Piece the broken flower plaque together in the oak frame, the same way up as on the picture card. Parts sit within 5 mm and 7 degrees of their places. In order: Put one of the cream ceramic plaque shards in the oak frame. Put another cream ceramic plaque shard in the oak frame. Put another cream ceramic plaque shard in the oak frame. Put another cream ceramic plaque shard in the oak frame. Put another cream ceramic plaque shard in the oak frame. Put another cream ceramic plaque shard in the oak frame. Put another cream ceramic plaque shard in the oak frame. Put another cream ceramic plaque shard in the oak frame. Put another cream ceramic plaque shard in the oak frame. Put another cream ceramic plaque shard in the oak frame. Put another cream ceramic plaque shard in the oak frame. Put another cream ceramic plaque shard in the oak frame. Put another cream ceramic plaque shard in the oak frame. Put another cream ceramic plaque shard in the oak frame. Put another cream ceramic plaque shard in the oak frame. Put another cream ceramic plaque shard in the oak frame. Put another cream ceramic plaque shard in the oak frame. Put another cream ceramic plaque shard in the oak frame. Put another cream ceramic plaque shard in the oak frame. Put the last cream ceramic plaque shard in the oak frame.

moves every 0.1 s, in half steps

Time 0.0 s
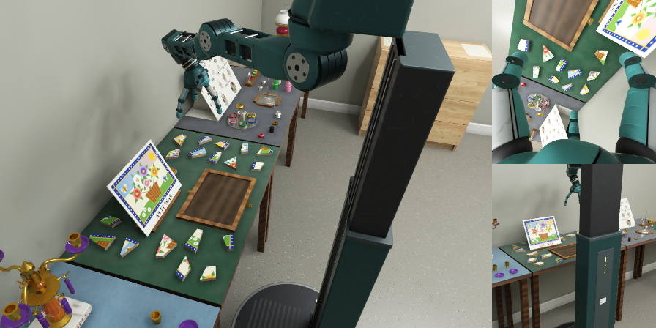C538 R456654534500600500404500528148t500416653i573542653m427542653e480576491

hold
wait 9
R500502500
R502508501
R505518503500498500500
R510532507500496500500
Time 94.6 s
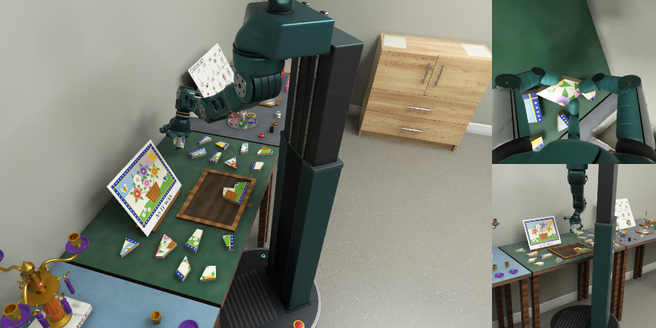C538 R422720574466591525479467592038t500467639i515508631m473516638e472648521

R513496493513422487500
R517498488513422484500m512492493
R519498485513424482500m512491493
R524498479512424481500m512491493
R527500473507424481500m512491493
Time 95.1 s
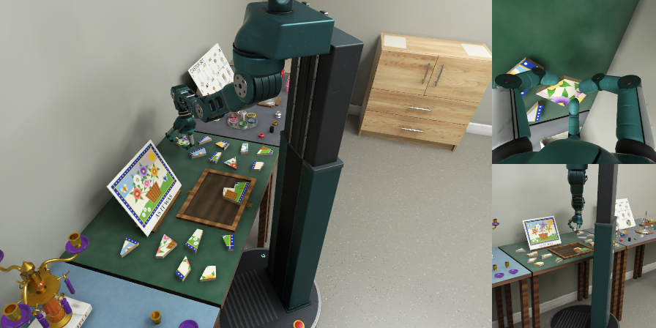C538 R427720570467594511422466553038t500467639i515508631m473516638e469647520

R531502466505424480500m512491493
R537506458502424479500m512491493
R542506447499422479500m512491493
R549506439498422481500m512491493
R557508426497422483500m512491493
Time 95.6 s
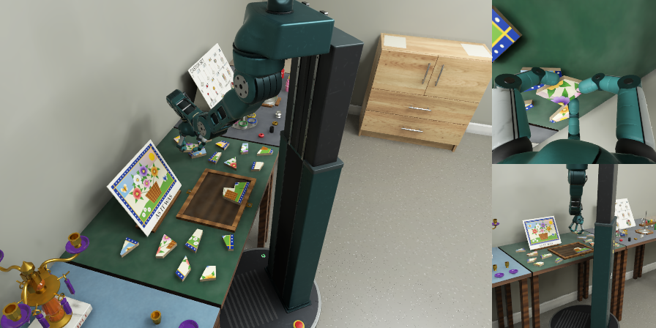C538 R437721559480598495402480497038t500467639i515508631m473516638e472658510

R563508415496422485500m512491493
R568508405496422487500m512491493
R575508396495422488500m512491493
R577508391496424491500m512491493
R576508388495424493500m512491493
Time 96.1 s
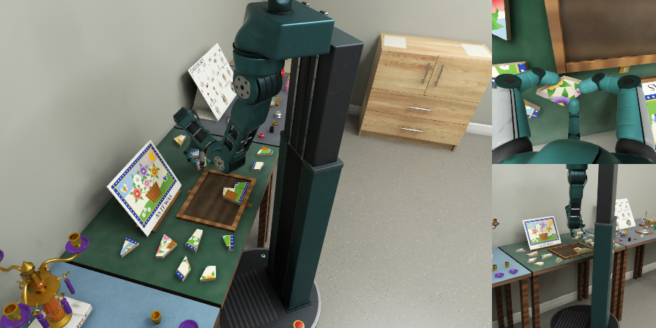C538 R457724532500599484429489431038t500467639i515508631m473516638e487676485

R576508386496426494500m512491493
R573508387496426496500m512491493
R566506396497432496500m512491493
R557506410496442498500m511491493
R541506436496458498500m511491493
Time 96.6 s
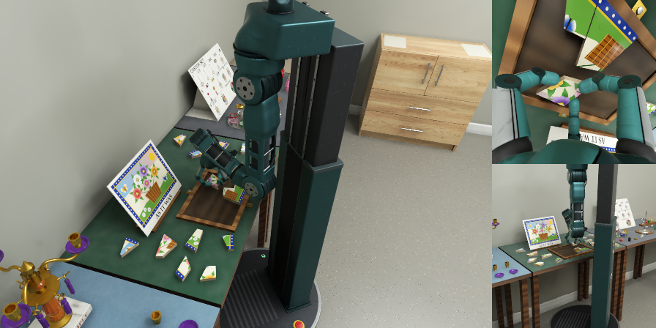C538 R473725508512598485475489404038t500467639i515508631m473516638e512681459

R526504462496474498500m511491493
R511502483498488499500m512491493
Rm512491493
Rm511491493
Rm511490493
R500502500499500502500m511490493
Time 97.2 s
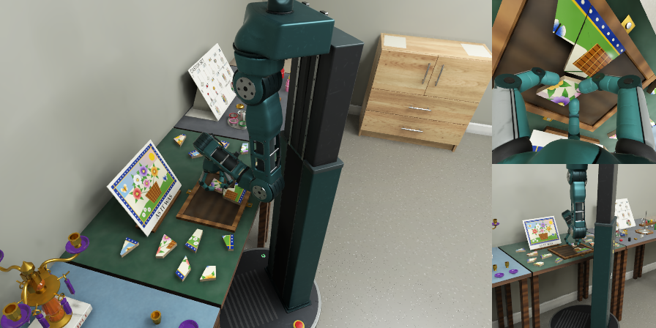C538 R477726502515598486486488402038t500467639i515508631m473516638e518680455

R501506498499502502500m511490493
R501510498498502504500m511490493
R501512498t500511493m511490493
R501514498m511490493
R500514500502500501500m511490493
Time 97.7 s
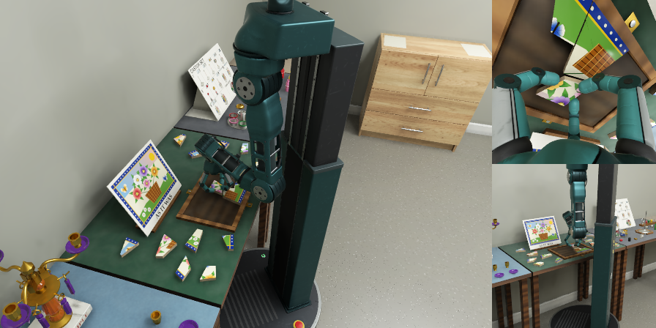C538 R477729502513598485486487402038t500467638i515508631m473516638e519680454

R502514501t500511494m511490493
R502512501500498500500m511490493
R500510500m511490493
R500506500m511490493
Rt500508496m509492495
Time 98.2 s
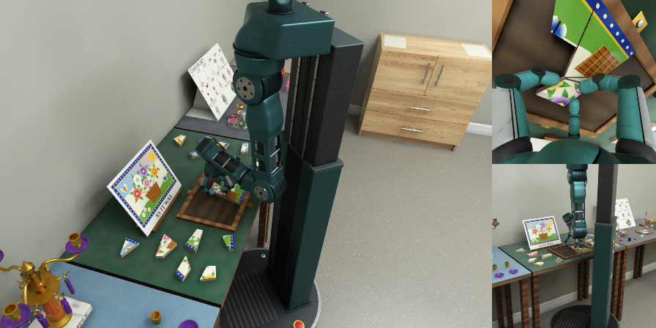C538 R477731502513598485487487402038t500467638i515508631m473516638e520680454

Rt500503499m503497499
R500498500t500499501m500500501
R500496500t500498502i501501500m499501502
R500494500i502501500m498501503
Rt500498503i503502500m497501504
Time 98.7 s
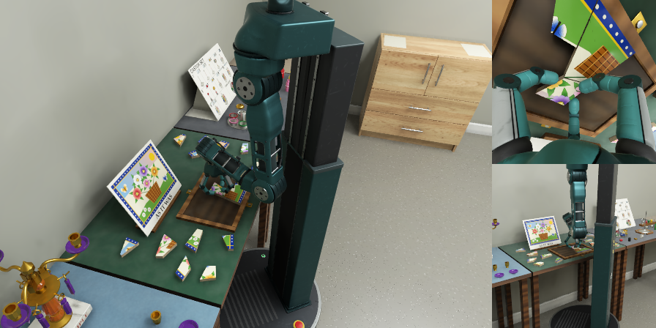C538 R477731502513598485487487402041t500464640i515509631m471516640e520680454

Rt500497504i504502500m497502505
Rt500498503i507504502m498501502
Rt500501499i511507509m500500499
Ri511506509m501500497
Ri508505507m500500498
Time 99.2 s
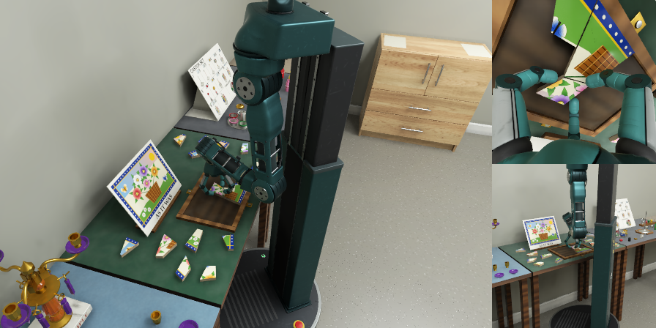C538 R477731502513598485487487402051t500464642i526515638m470518642e520680454

R500496500
R500480500
R498462499t500499501i503502503m498501502
R487456500504500502500t500494509i507504510m493504510
R467460499504498504500t500491511i507504510m491505511
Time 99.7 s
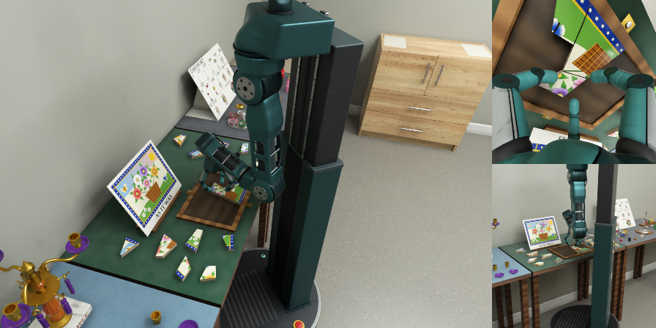C538 R476725502512598486487488402060t500462644i533519644m467519645e519680455

R435464487509498509500t500493508i507504508
R410464470511496514500
R408468438510492521500
R422472411507490526500t500499500
R441476390501488530500t500498500
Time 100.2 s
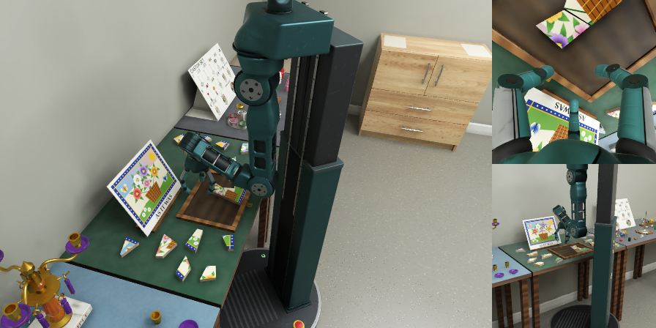C538 R456716491499600495493495400075t500455652i540523652m460523653e516680461

R456478379495488531500
R468482376489488530500
R473486376486486529500
R474490375480484526500
R473492372478484522500
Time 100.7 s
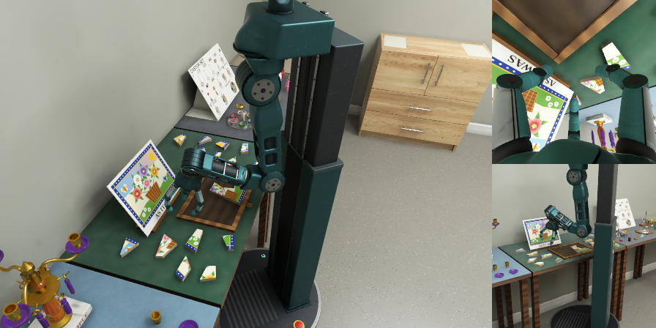C538 R447712463477597488505489401076t500454652i540523652m460523653e521680467

R469498375478484518500
R463504378481484511500
R448510382487484503500
R432516390496486494500
R412526413508488484500
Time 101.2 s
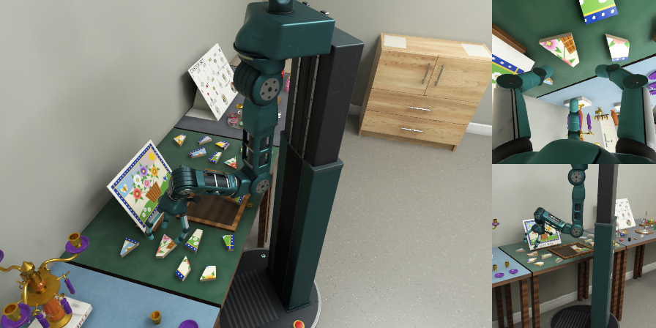C538 R435713429471591472521477405076t500454652i540523652m460523653e506681462

R396534441519490476500
R385538475523492471500
R384538500524494474500
R396538519521496477500
R415532527516498481500
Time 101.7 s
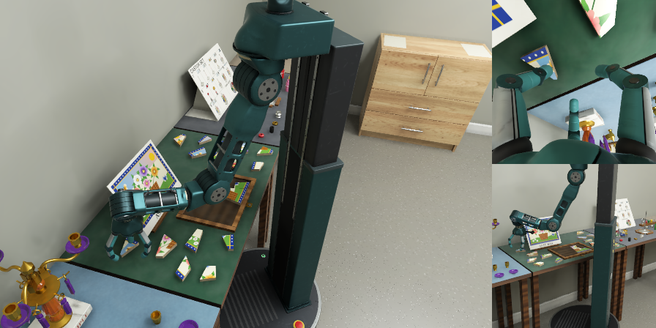C538 R408722423494599488524489403076t500454652i540523652m460523653e473671444

R443524525511498488500
R465516516506498492500
R487508509
R496502504
hold
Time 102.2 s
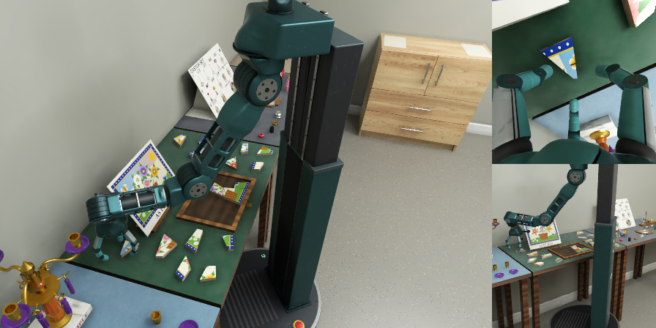C538 R399726427502600493524493403076t500454652i540523652m460523653e462665442

hold
R500504500
R500510500
R500514500
R500516500500502500500
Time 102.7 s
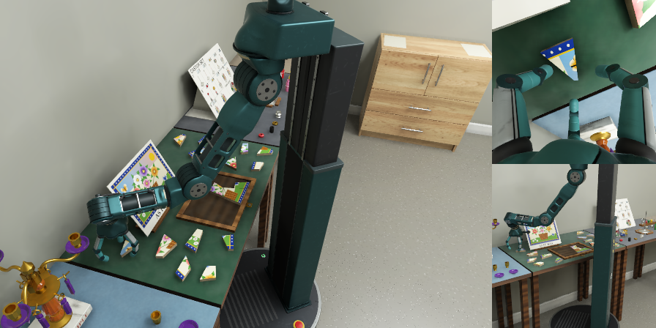C538 R399728427502600493524493403076t500454652i540523652m460523653e462665442

R500514500
R501512498
R504508497
R508504497
R517500497
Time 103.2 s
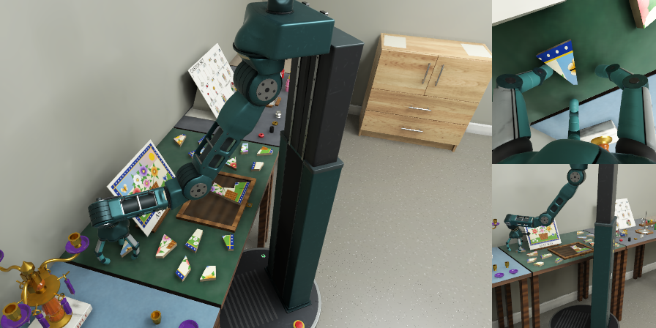C538 R400730427501600493523493403076t500454652i540523652m460523653e463665442

R524498497
R530500495
R530500493
R530500493
R530500493
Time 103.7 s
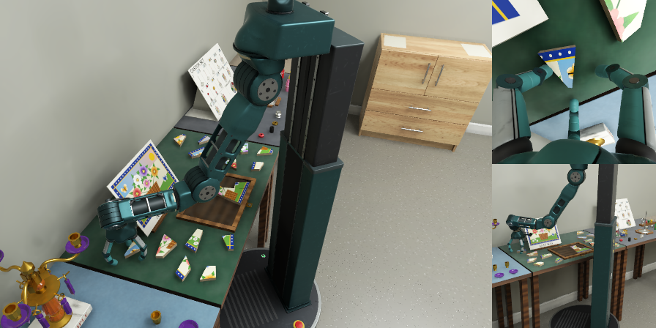C538 R407730425501600493523493403076t500453652i540523652m460523653e469669443

R528502494
R523500494
R515500496
R508498497
R503496499
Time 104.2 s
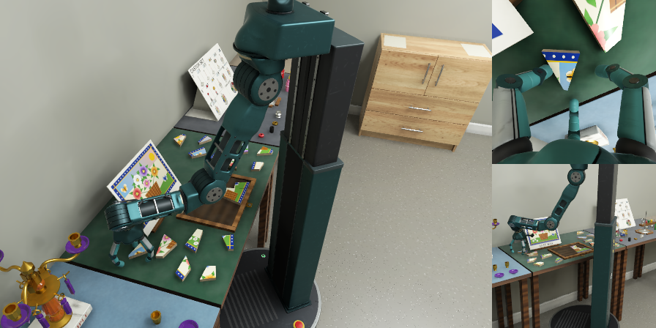C538 R412730424501600493523493403076t500453652i540523652m460523653e473671444

R497490501t500502500i498499499m503499499
R496476500t500508493i493496492m507496491
R497466501t500511488i490494487m510494486
R500476500t500512486i490494486m509495486
Rt500508496i497498499m503498500
